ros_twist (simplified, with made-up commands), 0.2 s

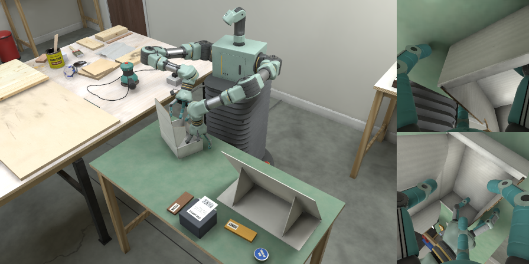R 495 -112 134, 59 3 -81, -66 60 -46, 83, tips 0 -51 147, 43 25 147, -42 25 146. L 521 27 21, -9 -2 -100, 88 -47 -7, 105, tips 0 62 146, 52 -30 147, -52 -30 147. Base. Camera 1721 837 1236, -65 -44 -62, -53 85 -4

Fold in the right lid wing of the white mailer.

right_twist: {linear: {x: -0.165, y: -0.017, z: -0.004}, angular: {x: 0.15, y: 0.40, z: 0.24}}
right_gripper: {position: 0.083}
right_thumb: {thumb_x: 0.000, thumb_y: 0.006, thumb_z: -0.003}
right_index: {index_x: 0.000, index_y: 0.000, index_z: 0.000}
right_middle: {middle_x: 0.000, middle_y: 0.000, middle_z: 0.000}
left_twist: {linear: {x: 0.000, y: 0.000, z: 0.000}, angular: {x: 0.00, y: 0.00, z: 0.00}}
left_gripper: {position: 0.107}
left_thumb: {thumb_x: 0.000, thumb_y: -0.007, thumb_z: 0.001}
left_index: {index_x: 0.000, index_y: 0.000, index_z: 0.000}
left_middle: {middle_x: 0.000, middle_y: 0.000, middle_z: 0.000}
cmd_vel: {linear: {x: 0.000, y: 0.000}, angular: {z: 0.00}}
